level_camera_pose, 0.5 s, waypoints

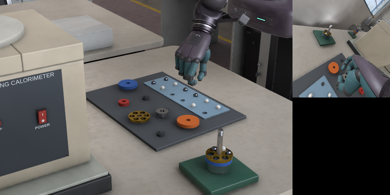R 130 521 1183, 0 100 0, -52 0 -85, 8, tips 18 30 106, 18 64 107, 7 44 74, -10 40 66, -21 39 59. Base. Camera 631, 0 43 90, 100 1 0
R533630546500600500448500415008t500500500i500500500m500500500r500500500l500500500 B500500500

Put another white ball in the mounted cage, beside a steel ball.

R532650560500600500451500413009i500499500m500500499
